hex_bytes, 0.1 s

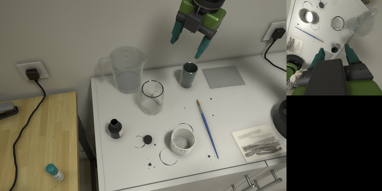R 125 391 451, -13 99 6, -80 -14 58, 67. Camera 667, 1 81 59, 100 -2 0

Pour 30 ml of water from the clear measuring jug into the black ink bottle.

89E8D28BD7E083E9705C2
